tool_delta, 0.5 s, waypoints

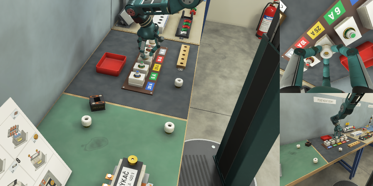R 81 679 1151, 0 100 1, -99 0 -13, 29, tips 0 -23 152, 20 12 151, -20 11 152. Base. Camera 749, 5 62 78, 100 -8 0

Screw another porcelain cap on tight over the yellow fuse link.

R499501499500502552485t500511496i486492494m514492493 B500500500
